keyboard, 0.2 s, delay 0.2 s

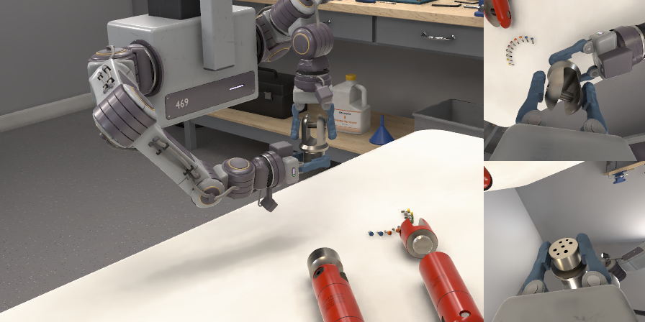R 121 536 1481, 85 0 52, -52 -1 85, 37. L 118 483 1478, 0 100 0, -99 0 11, 56. Base. Camera 700, -1 34 94, 100 4 0

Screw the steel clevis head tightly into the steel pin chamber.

R> x9 L> a1 q10
